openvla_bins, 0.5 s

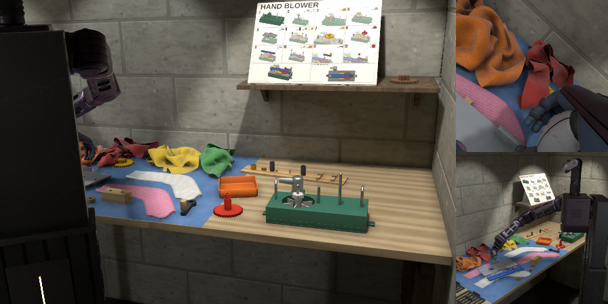R -543 25 1745, 4 96 29, 54 -26 80, 24, tips 13 21 104, 17 58 105, 4 58 105, -11 58 103, -24 60 92. Base. Camera 579, -4 -96 -29

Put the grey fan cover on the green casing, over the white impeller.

129 148 133 129 128 129 77 128 128 128 128 128 128 128 128 128 128 128 128 128 128 128 128 128 128
